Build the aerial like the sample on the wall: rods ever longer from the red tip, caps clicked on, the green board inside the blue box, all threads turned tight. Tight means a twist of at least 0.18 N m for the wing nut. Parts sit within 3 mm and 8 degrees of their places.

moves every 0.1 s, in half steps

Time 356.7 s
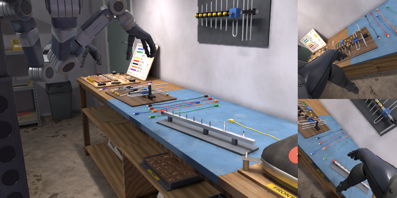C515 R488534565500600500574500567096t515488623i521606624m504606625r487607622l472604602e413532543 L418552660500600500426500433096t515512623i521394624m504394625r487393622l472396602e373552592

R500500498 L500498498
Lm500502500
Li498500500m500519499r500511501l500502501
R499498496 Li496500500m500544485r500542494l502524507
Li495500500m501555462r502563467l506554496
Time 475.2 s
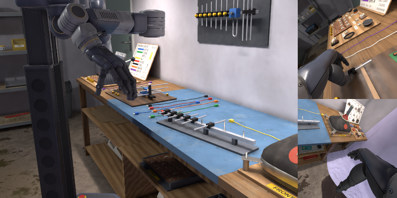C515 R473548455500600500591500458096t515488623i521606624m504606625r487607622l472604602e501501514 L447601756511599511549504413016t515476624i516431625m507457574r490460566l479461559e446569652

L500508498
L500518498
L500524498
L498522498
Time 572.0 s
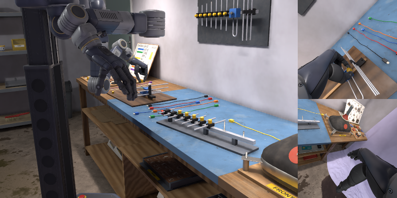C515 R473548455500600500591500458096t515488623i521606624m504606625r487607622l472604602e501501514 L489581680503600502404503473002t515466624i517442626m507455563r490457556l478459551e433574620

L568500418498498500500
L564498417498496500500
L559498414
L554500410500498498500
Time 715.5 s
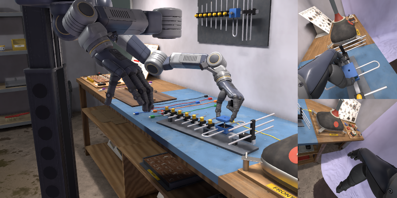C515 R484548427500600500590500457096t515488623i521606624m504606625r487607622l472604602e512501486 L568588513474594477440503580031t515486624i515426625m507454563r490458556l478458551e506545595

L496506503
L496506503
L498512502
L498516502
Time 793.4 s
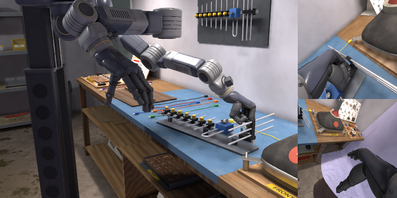C515 R484548427500600500591501457096t515488623i521606624m504606625r487607622l472604602e512501486 L580593494502598480401500488000t521456580i516444627m506456575r490460566l477461559e503536564

L479500507i501506498
L482502513i501508498
L484498517i502509497
L487488518i502511496
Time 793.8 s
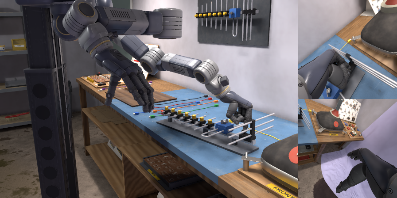C515 R484548427500600501590501457096t515488623i521606624m504606625r487607622l472604602e512501486 L577593495503598479401500489000t521456580i517444627m506456575r490460566l477461559e502540568

L491480520i502515495
L505482530i501517494
L518496536i500505498
L518510523i499497501
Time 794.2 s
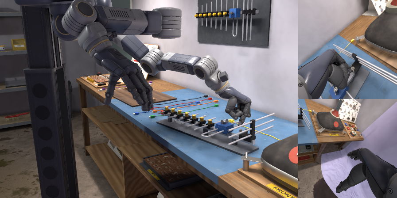C515 R484548428500600500590500457096t515488623i521606624m504606625r487607622l472604602e512501486 L578590500502598479401500489000t521456580i518459622m506456575r490460566l477461559e503541571

L507520507i499497502
L506514497i499497501
L510504496i499497501
L511498492i500498501
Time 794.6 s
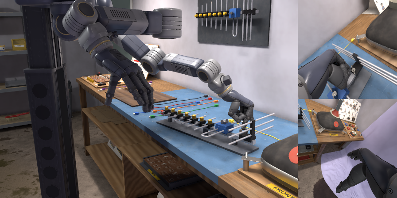C515 R484548427500600500591501457096t515488623i521606624m504606625r487607622l472604602e512501486 L581593500502598480401500489000t521456580i518455623m506456575r490460566l477461559e503539570

L508498489i500498501
L504496485i500498501
L499496482i499496501
L493496481i499497501
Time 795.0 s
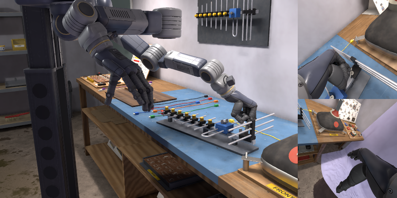C515 R484548428500600500591500458096t515488623i521606624m504606625r487607622l472604602e512501486 L582593498502598480401499488000t521456580i517453624m506456575r490460566l477461559e503535565

L485496482
L482496487i499498501
L477498494i500501500
L476498500i500503499
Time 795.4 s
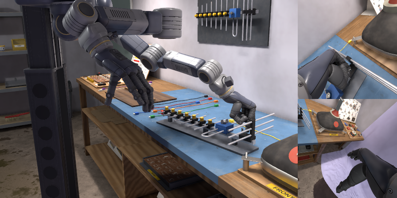C515 R484548427500600500590501457096t515488623i521606624m504606625r487607622l472604602e512501486 L580593495502598480401500488000t521456580i516448626m506456575r490460566l477461559e502536564

L479498505
L480500511i501504499e502516522
L482498517
L487488518i501508498
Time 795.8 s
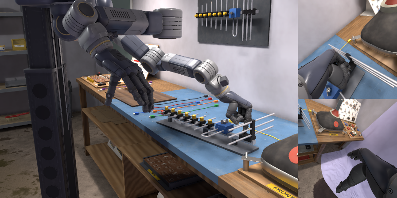C515 R484548427500600501590501457096t515488623i521606624m504606625r487607622l472604602e512501486 L577593495503598479401500489000t521456580i517442627m506456575r490460566l477461559e502540568

L493480519i500511497
L507482529i501512496
L519496540i501509497
L514512526i500502499
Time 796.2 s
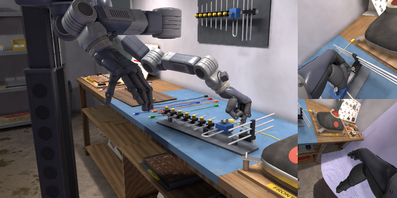C515 R484548428500600500590500457096t515488623i521606624m504606625r487607622l472604602e512501486 L579590500502598479401500489000t521456580i518454624m506456575r490460566l477461559e503541572

L506522509
L506516497i500498501
L510502496
L510496496
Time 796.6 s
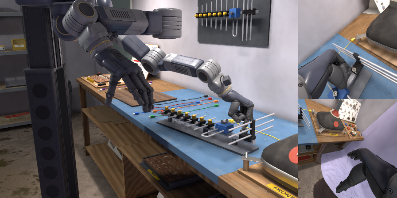C515 R484548427500600501591501457096t515488623i521606624m504606625r487607622l472604602e512501486 L581594501502598480401500489000t521456580i517453624m506456575r490460566l477461559e504540571

L507498495
L507496491
L504496487i499499500
L501496484
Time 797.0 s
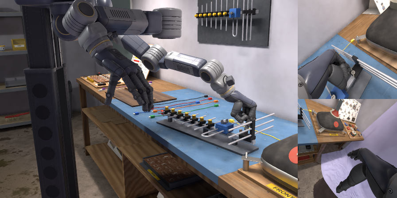C515 R484548428500600500591500457096t515488623i521606624m504606625r487607622l472604602e512501486 L583594499502598480401499488000t521456580i518454624m506456575r490460566l477461559e504536567

L499496484
L495496485i499497501
L490498485
L486498488i499497501
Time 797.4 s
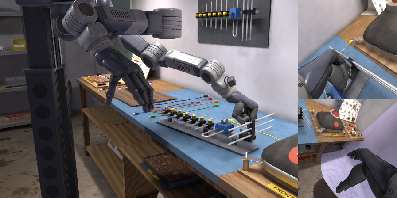C515 R484548427500600500591500457096t515488623i521606624m504606625r487607622l472604602e512501486 L582594496502598480401500488000t521456580i517451625m506456575r490460566l477461559e503533563

L484498490
L481498495i500501500
L479498497i500503499
L480500501
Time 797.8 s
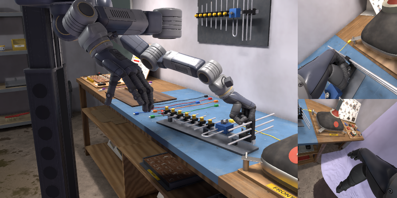C515 R484548427500600500590501457096t515488623i521606624m504606625r487607622l472604602e512501486 L580593494502598480401500488000t521456580i516446626m506456575r490460566l477461559e503535564

L481498505i500504499
Li501505499
L491500506i501507498
Li501509498
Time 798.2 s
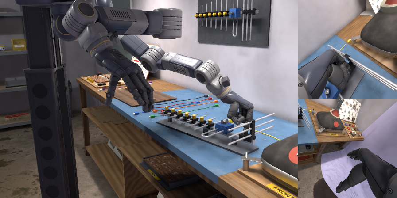C515 R484548427500600500590501457096t515488623i521606624m504606625r487607622l472604602e512501486 L578593494502598479401500489000t521456580i516444627m506456575r490460566l477461559e502537565

Li501510497
Li502511497
Li502511497
Li502512496
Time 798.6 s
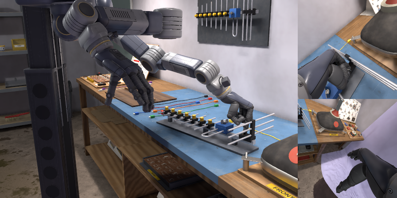C515 R484548427500600500590501457096t515488623i521606624m504606625r487607622l472604602e512501486 L578593494502598479401500489000t521456580i517447626m506456575r490460566l477461559e502537566

Li502513496
L492494503
L492488503i502514495
L492480501
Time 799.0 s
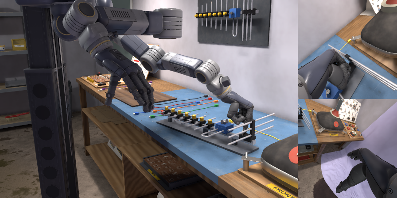C515 R484548427500600500590501457096t515488623i521606624m504606625r487607622l472604602e512501486 L578593494502598479401500489000t521456580i517449625m506456575r490460566l477461559e502537566

L492474503i502513495
L500478522i502509496
L511486545i500501500
L513494544i498497501
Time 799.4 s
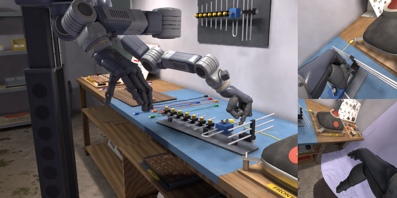C515 R484548427500600500590500457096t515488623i521606624m504606625r487607622l472604602e512501486 L578588498502598479401500489000t521457580i520460622m506456575r490460566l477461559e503539570

L506498523i497494502
Li499498501
hold
Li500498501
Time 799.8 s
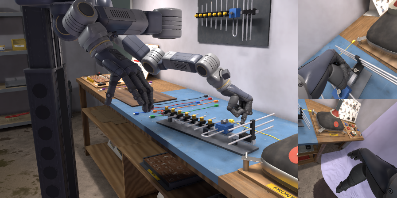C515 R484548427500600500590500457096t515488623i521606624m504606625r487607622l472604602e512501486 L579588501502598480401500489000t521456580i518455624m506456575r490460566l477461559e504540572

Li499497501
L496500503
L488508500
L480516499
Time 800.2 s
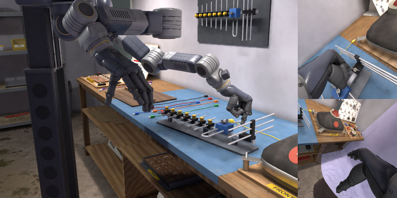C515 R484548428500600500591500457096t515488623i521606624m504606625r487607622l472604602e512501486 L579589501502598480401500489000t521456580i517452624m506456575r490460566l477461559e503541572

L484520499
L494522501
L505514505
L511504508
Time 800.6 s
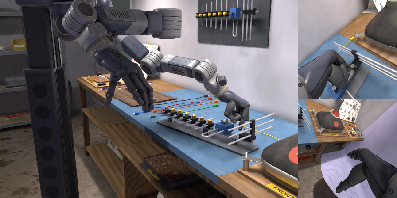C515 R484548427500600500590500457096t515488623i521606624m504606625r487607622l472604602e512501486 L577594500502598480401500489000t521456580i517452624m506456575r490460566l477461559e502542572

L513498508
L511498504
L512496500
L514496496
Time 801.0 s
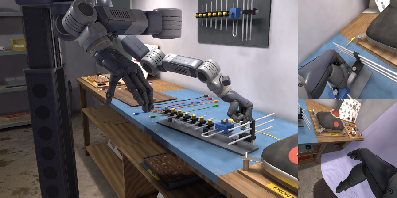C515 R484548428500600500591500457096t515488623i521606624m504606625r487607622l472604602e512501486 L580594501502598480401499488000t521456580i518456623m506456575r490460566l477461559e503540571

L513494490
L510494488
L508494489i499494502
hold
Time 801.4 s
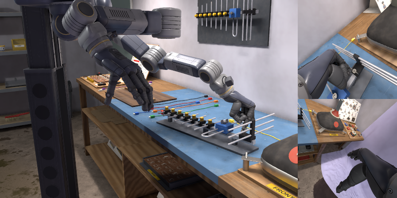C515 R484548428500600500591500457096t515488623i521606624m504606625r487607622l472604602e512501487 L582594501501598480401499488000t521457580i518459622m506456575r490460566l477461559e503538568

Li498489504
Li498489504
Li498488504
Li498489504
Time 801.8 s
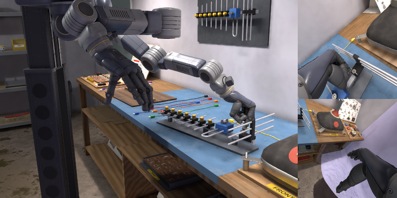C515 R484548428500600500591500457096t515488623i521606624m504606625r487607622l472604602e512501487 L582594500501598480401499488000t521456580i518458622m506456575r490460566l477461559e504538568

L499494496i498486504
L494494501i498485505
L492492503i498485505
L492490503i498486504
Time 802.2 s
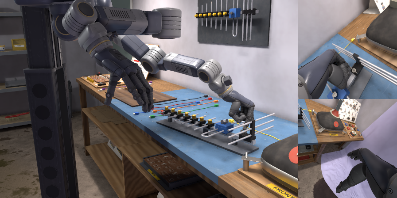C515 R484548427500600500590500457096t515488623i521606624m504606625r487607622l472604602e512501486 L581594501502598480401499489000t521456580i517450625m506456575r490460566l477461559e503539570

L492482501i498490502
L494474501i499494501e508494509
L494474501i499495501
L494482503i500502500
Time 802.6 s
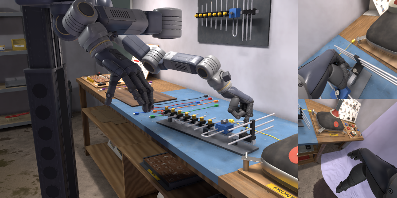C515 R484548427500600500590500457096t515488623i521606624m504606625r487607622l472604602e512501486 L580590500502598480401500489000t521456580i516445626m506456575r490460566l477461559e504540572

L494490503i501505499
Li501507498
hold
hold
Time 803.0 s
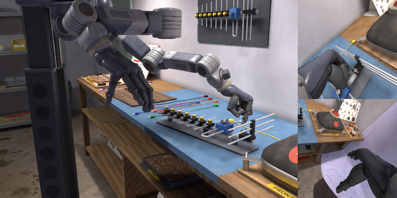C515 R484548427500600500590500457096t515488623i521606624m504606625r487607622l472604602e512501486 L580589501502598480401500489000t521456580i517451625m506456575r490460566l477461559e504540572

L497474507
L494446511
L492428515
L494422523
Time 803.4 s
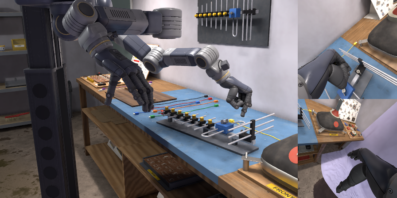C515 R484548427500600500590500457096t515488623i521606624m504606625r487607622l472604602e512501486 L579579502502598479401500489000t521456580i517452625m506456575r490460566l477461559e505540575

L498424541502500500500
L502436561504500501500
L505460582506500501500
L509482596506500501500
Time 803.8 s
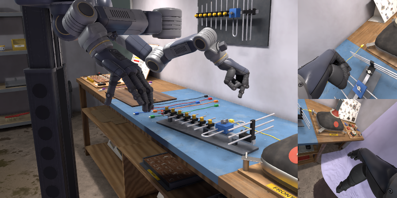C515 R484548427500600501590500457096t515488623i521606624m504606625r487607622l472604602e512501486 L579566515502598482401500488000t521456580i517452625m506456575r490460566l477461559e508540582

L510494602508500501500e502516561
L510494602508500501500
L510496602509500503500
L510496602507500503500
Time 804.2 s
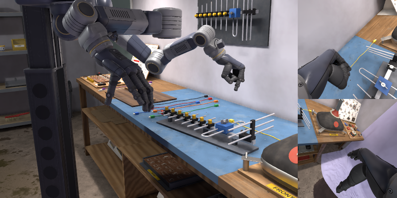C515 R484548428500600500590500457096t515488623i521606624m504606625r487607622l472604602e512501486 L582565537502599488401500488000t521456580i517452625m506456575r490460566l477461559e507544595

L510496602508502501500
L512496601508500501500
L512496601508500501500e492504550
L510496602508500501500e492502550
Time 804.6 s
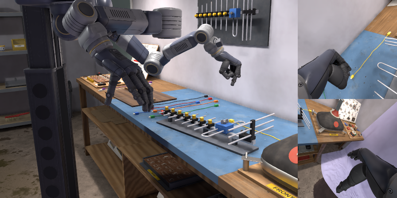C515 R484548428500600500590500457096t515488623i521606624m504606625r487607622l472604602e512501486 L585564559501600493401500489000t521456580i517452625m506456575r490460566l477461559e504547607

L510496602508500501500e491502546
L510496598506500501500
L509496584506500501500
L506496564
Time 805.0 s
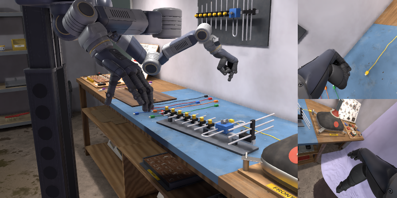C515 R484548428500600500591500457096t515488623i521606624m504606625r487607622l472604602e512501486 L587564580500600499401500489000t521456580i517452625m506456575r490460566l477461559e502548616

L503496534
L500498510502500500500
hold
hold
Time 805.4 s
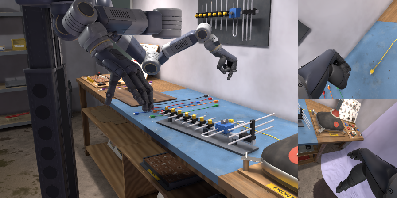C515 R484548428500600500590500457096t515488623i521606624m504606625r487607622l472604602e512501486 L588563584500600500401500489000t521456580i517452625m506456575r490460566l477461559e501548617

hold
hold
Lt500499508i499492502m500500504r500501501
Lt498508529i499473504m499499520r500502514l501502506
Lt495532542i501456502m498478541r499493537l501500526
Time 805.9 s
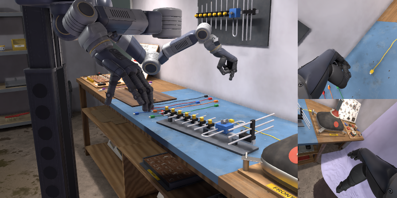C515 R484548428500600500590500457096t515488623i521606624m504606625r487607622l472604602e512501486 L588563584500600500401500489000t520458599i516435628m505457588r490462575l478463563e501548617

Lt495551533i504455498m498445544r497456553l497475546
Lt496545515i503469496m499447529r498439541l493440538
Lt499528501i503484497m500462509r499448517l493440517
Lt499512498m500483500l498460496
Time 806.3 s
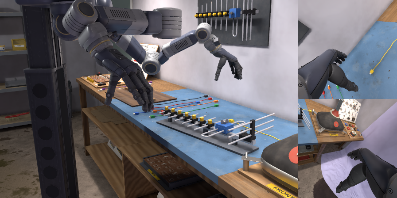C515 R484548428500600500590500457096t515488623i521606624m504606625r487607622l472604602e512501486 L588563584500600500401500489096t515510624i520395624m504400626r488403624l471405607e501548617

Lt500505499r500487498l500484493
Lm500496499
Lr500495499
hold
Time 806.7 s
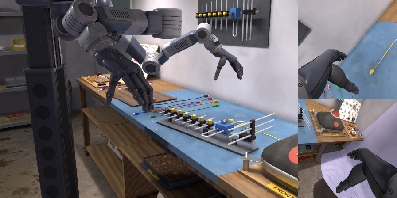C515 R484548428500600500590500457096t515488623i521606624m504606625r487607622l472604602e512501486 L588563584500600500401500489096t515512623i521396625m504394625r488394622l472395602e501548617

hold
hold
hold
hold
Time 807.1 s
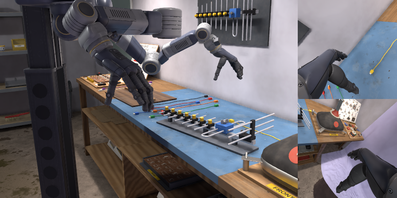C515 R484548428500600500590500457096t515488623i521606624m504606625r487607622l472604602e512501486 L588563584500600500401500489096t515512623i521396625m504394625r488393622l472395602e501548617

hold
hold
hold
hold
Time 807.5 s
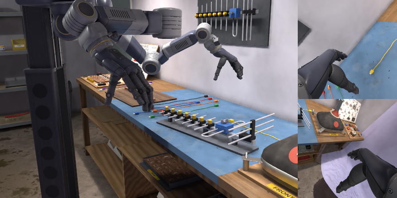C515 R484548428500600500590500457096t515488623i521606624m504606625r487607622l472604602e512501486 L588563584500600500401500489096t515512623i521396625m504394625r488393622l472395602e501548617

done
